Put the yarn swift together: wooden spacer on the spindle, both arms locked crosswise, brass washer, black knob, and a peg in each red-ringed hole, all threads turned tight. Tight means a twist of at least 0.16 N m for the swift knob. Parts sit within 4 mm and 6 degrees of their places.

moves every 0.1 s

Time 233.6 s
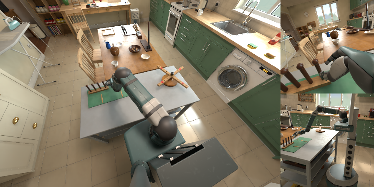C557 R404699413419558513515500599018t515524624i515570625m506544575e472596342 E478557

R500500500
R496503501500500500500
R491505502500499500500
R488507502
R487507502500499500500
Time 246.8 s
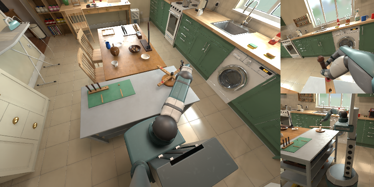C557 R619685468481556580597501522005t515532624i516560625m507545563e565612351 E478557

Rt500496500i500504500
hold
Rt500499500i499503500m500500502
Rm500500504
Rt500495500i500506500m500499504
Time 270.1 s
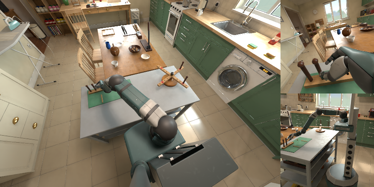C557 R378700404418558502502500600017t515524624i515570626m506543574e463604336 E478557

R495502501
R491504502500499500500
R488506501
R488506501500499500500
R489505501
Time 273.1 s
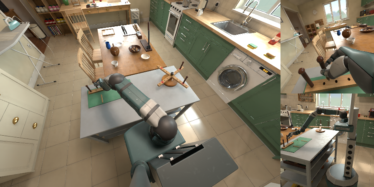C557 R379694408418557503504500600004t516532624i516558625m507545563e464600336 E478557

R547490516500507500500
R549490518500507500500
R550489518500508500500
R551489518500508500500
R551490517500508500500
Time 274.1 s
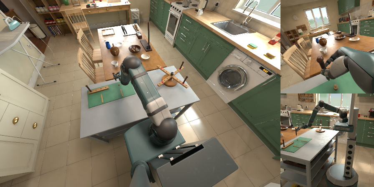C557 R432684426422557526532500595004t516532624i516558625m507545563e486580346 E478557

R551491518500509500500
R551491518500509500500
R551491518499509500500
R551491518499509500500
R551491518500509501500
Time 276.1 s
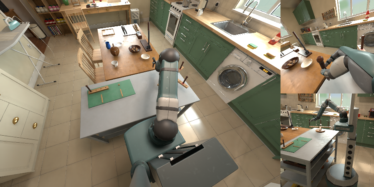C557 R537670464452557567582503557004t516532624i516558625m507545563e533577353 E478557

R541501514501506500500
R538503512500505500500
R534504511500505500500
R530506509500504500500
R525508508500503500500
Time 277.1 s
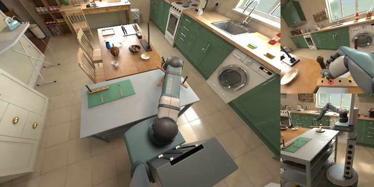C557 R563677473460556572589503546004t516532624i516558625m507545563e543591356 E478557

R501504500
hold
R500500500500500500500
hold
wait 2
R500502500
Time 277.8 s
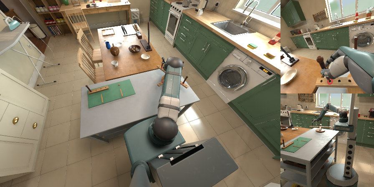C557 R564678473460557572589503546004t516532624i516558625m507545563e544592357 E478557

R501503499
R501504499
R501504499
R500505500
R500505500
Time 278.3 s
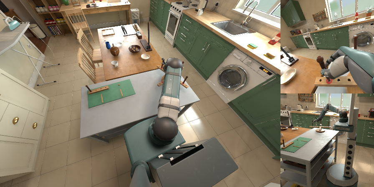C557 R564681473460557572589503546004t516532624i516558625m507545563e544593357 E478557

R500505500
R500504500
hold
hold
hold
R500503499
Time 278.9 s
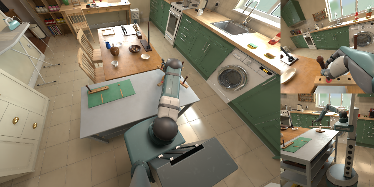C557 R564682473460557572589503546004t516532624i516558625m507545563e544594357 E478557

R500506499
R500507500
R500506500t501505498i501496499
R500503500t500502500i500499500
Rt500499500i500501500
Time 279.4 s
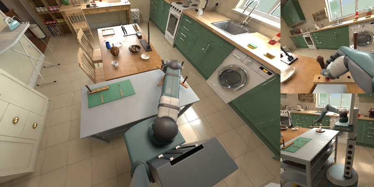C557 R564685473460557572589503546005t516532624i516559625m507545563e544596358 E478557

Rt500497500i500503500
Rt500497500
hold
Ri499502500m500499504
Ri499502500
Rt500495500i499506500m500499508
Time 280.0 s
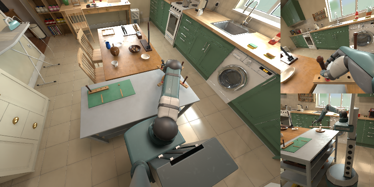C557 R564685473460557572589503546009t515529624i516563625m507544565e544596358 E478557

R501498497i500506500
R503497494500501500500i500505500
R505495490m500501503
R507494488500501500500t500499500m500500502
R508492486500502500500m500500502
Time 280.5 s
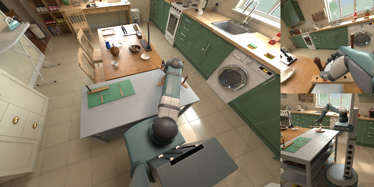C557 R566683469461556573589503545017t515524624i515570625m507544572e545592356 E478557

R508493486m499500502
R505495491500501500500
Rm500500501
hold
hold
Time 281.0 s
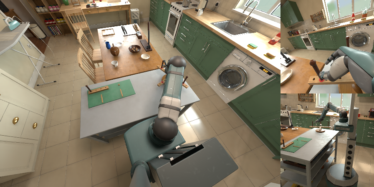C557 R568681465463556574590503543018t515524624i515570625m506543574e546588355 E478557

R489501495500499500500
R477502489500497500500
R465503484500495500500
R457504482500494500500
R451504481500493500500
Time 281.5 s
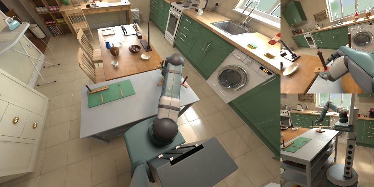C557 R555682460458556571587503549018t515524624i515570625m506543574e541584355 E478557

R448504481500492499500
R447504481500492499500
R446504482499491500500
R446503483499491500500
R446503483500491500500
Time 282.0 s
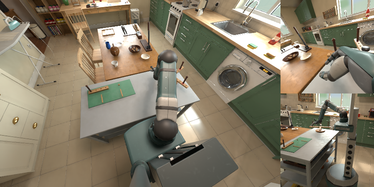C557 R528684450449557564579502561018t515524624i515570625m506543574e530579354 E478557

R446503483500491500500
R446503484500491500500
R446503484500490500500
R446503483499490499500
R446503484499490499500
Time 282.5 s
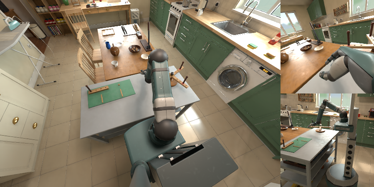C557 R503685442440558556569502572018t515524624i515570625m506543574e517577353 E478557

R446503484500490500500
R446503484500490500500
R446503484500490500500
R445503484500490500500
R446503485500490499500
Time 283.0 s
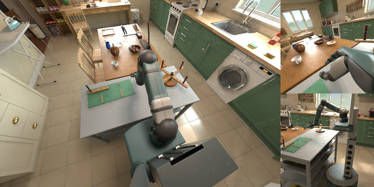C557 R472687432431558543554502584018t515524624i515570625m506543574e504577351 E478557

R446503484500490499500
R446503484500490500500
R446503484500490500500
R446503485500490499500
R446503485500490499500
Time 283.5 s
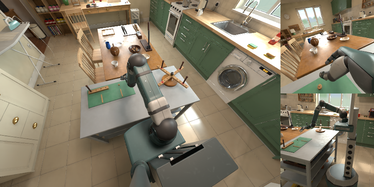C557 R447689425426559531539501592018t515524624i515570625m506543574e490580348 E478557

R446503484500490500500
R446504484500491500500
R446504484500491500500
R447504484500491499500
R446504485500491500500
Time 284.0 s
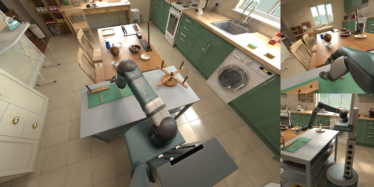C557 R416691416422560516521501598018t515524624i515570625m506543574e478585343 E478557

R447505485500491500500
R448505485500492500500
R451505485500492500500
R455505486500493500500
R459505488501494500500
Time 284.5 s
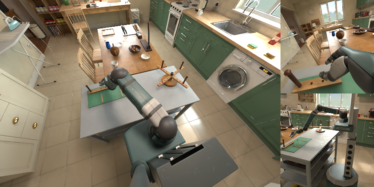C557 R392694409421561506508501600018t515524624i515570625m506543574e467594338 E478557

R463506489501494500500
R467506489500495500500
R471505490500496500500
R474505492500496500500
R478506493500497500500
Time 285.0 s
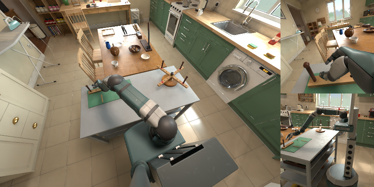C557 R373697403421561499498500600018t515524624i515570625m506543574e461603334 E478557

R482505494500498500500
R486504495500498500500
R491504496
R494502497
R497501499
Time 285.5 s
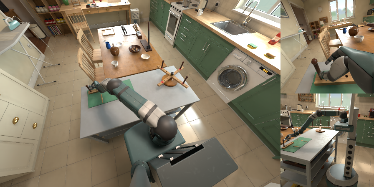C557 R366699401421561496495500600018t515524624i515570625m506543574e459609332 E478557

hold
R500500500500500500500
hold
hold
R495502501
R490505501500499500500
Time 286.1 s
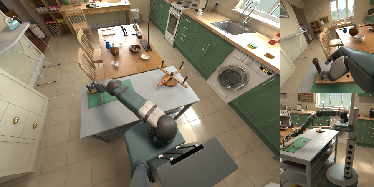C557 R364700401421561495495501600018t515524624i515570625m506543574e459610332 E478557

R487507500
R487506500500499500500
R489504500
R492503500501499500500t500505500i500495500
R495503499
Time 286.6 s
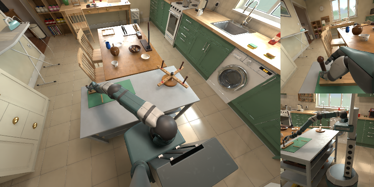C557 R358703401421561494493500600014t515526624i516568626m506543574e458618331 E478557

R497501500t500505500i500495500
R499501500t500504500i500495500
Rt500504500i500495500
Rt500504500i500494500
Rt500504500i501494500
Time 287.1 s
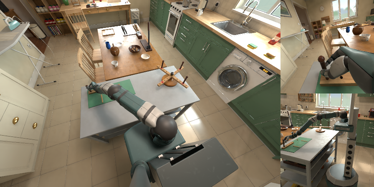C557 R358703401421561494492500600005t515532625i516561626m506543574e458620331 E478557

Rt499500500i500497500
Rt500504498i501496498m500500499
Rt501508497i501492497m500500497
Ri501493497
R500496500t501508498m500500497
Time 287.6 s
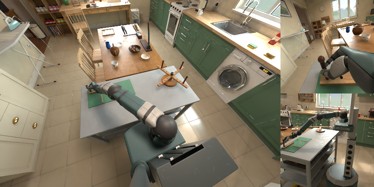C557 R358703401421561494492500600004t515533624i516559625m507543572e458620331 E478557

R500492500m500500497
R500487500m500500497
R500485500m500500497
R500486500
R500491499m500500497
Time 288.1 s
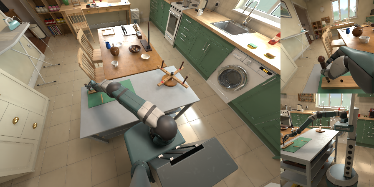C557 R358697401421561494493500600004t515533624i516559625m507544568e457614331 E478557

hold
R500499500m500500497
hold
Rm500501498
R502499500
R512497500500501500500
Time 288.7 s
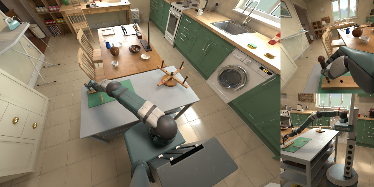C557 R359696401421561494493500600004t515533624i516559625m507545564e458612331 E478557

R525494500500502500500
R538491501500504500500
R548490501500505500500
R553489502500506500500
R554489502500506500500
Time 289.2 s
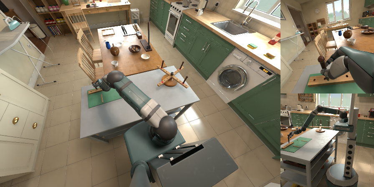C557 R381691401421561501501500600004t515533624i516559625m507545564e463594334 E478557

R554489503499506500500
R555489503499507500500
R556489503500507500500
R556490504500507500500
R556490504500508499500
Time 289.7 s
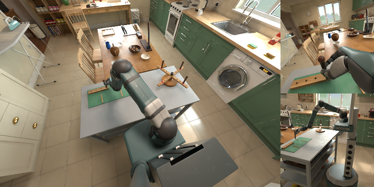C557 R407686403421561510512500599004t515533624i516559625m507545564e474579337 E478557

R556490504500508499500
R556490504500508500500
R555491505500509500500
R556491505500509500500
R556491505500509500500
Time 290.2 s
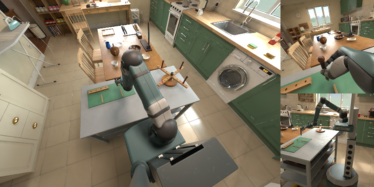C557 R436681405424561521527500596004t515533624i516559625m507545564e486569339 E478557

R556491505500510500500
R556492505499510500500
R556492505499510500500
R555491506500511500500
R556492506500511500500
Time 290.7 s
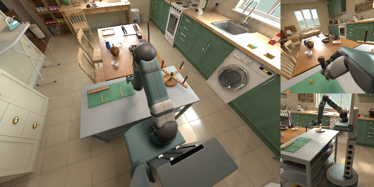C557 R465676407429561535544500590004t515533624i516559625m507545564e500562340 E478557

R556492505500511499500
R556493505500511499500
R556493505500512500500
R557494506500512500500
R557494506500512500500
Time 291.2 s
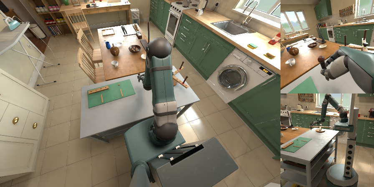C557 R497672411439561550563500577004t515533624i516559625m507545564e514557340 E478557

R557495505500512500500
R557496505500512500500
R556497505500512499500
R555497505500512499500
R553498505500511500500
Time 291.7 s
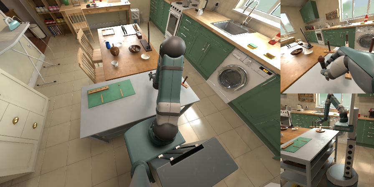C557 R526670413450561562578500562004t515533624i516559625m507545564e528555339 E478557

R550500505500510500500
R546502504500509500500
R543503504500509500500
R538504503500507500500
R534505502500506499500
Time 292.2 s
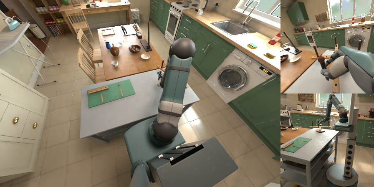C557 R548671416460561568587501550004t515533624i516559625m507545564e538557339 E478557

R529507502500505499500
R524509502500505500500
R518510502
R512511501500502500500
R508509500
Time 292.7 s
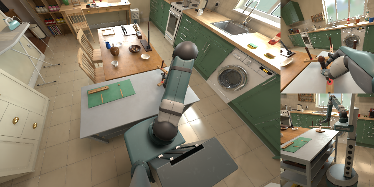C557 R557676417465561571590500544004t515533624i516559625m507545564e543562341 E478557

R504507499500501500500
hold
R501501500
hold
hold
hold
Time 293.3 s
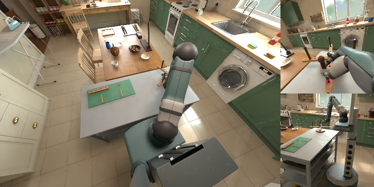C557 R558678417465561571590500544004t515533624i516559625m507545564e544563342 E478557

R500502500
R500505500
R500506500
R500505500
R500504500
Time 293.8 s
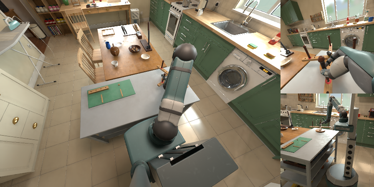C557 R558680417465561571590500544004t515533624i516559625m507545564e545565343 E478557

R500504500
R500504500
R500504500
hold
R500501500
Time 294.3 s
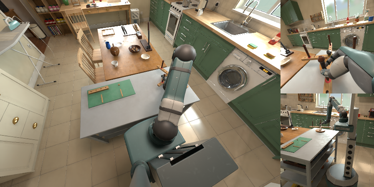C557 R558682417465561571590500544004t515533624i516559625m507545564e545567345 E478557

hold
hold
R500503500
R500505500
R500506500
R500505500t502506499i501495499m500500499
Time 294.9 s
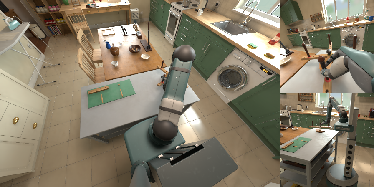C557 R558684417465561571590500544004t515533624i516559625m507545564e545568345 E478557

R500504500t500502500i500498500
Rt500499500i500501500m500500501
Rt500497500i500503500m500500501
hold
Rt500498500
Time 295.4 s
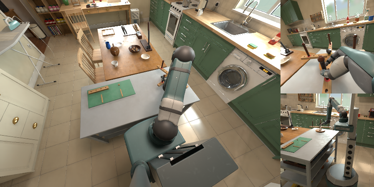C557 R558685417465561571590500544008t516530624i516562626m507545564e545569346 E478557

Ri500502500m500499503
Ri499502500m500499505
R500499499t499495500i499506500m500500505
R501497497t499488500i499512500m499500504
R503493494500501500500t500489500i500511500m499501504
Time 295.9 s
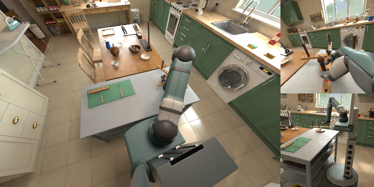C557 R559684416466561571590500543021t515522624i515572626m506544570e546568346 E478557

R505488489500502500500m500500502
R507483485500502500500m500500502
R509478481500503500500m500499503
R510477479500504500500
R509479481500503500500
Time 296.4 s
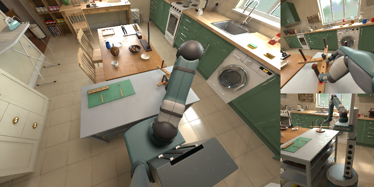C557 R563674407469561573592500539027t515518624i515576626m506543574e546559338 E478557

R508483484500503500500
R506488489
R503492493500501500500
hold
hold
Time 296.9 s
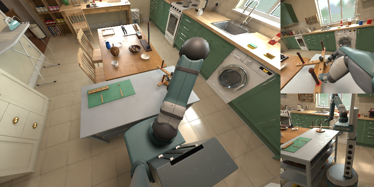C557 R565669403471561574593500536027t515518624i515576626m506543574e546554333 E478557

hold
hold
hold
hold
hold
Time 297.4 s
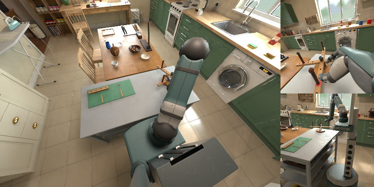C557 R565669403471561574593500536027t515518624i515576626m506543574e546554333 E478557

hold
hold
hold
hold
hold
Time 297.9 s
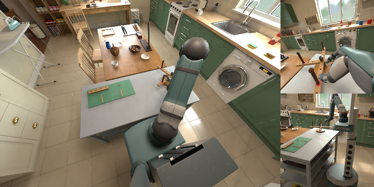C557 R565669403471561574593500536027t515518624i515576626m506543574e546554333 E478557

done
